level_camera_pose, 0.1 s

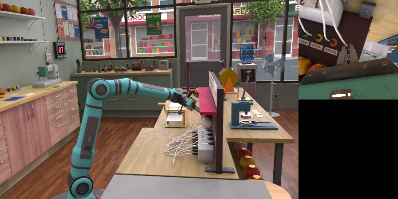R 340 472 1652, 78 48 -40, 15 48 86, 10. Camera 611, -1 22 98, 100 4 0
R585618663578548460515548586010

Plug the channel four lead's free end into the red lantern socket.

R587618663578548460515548586000
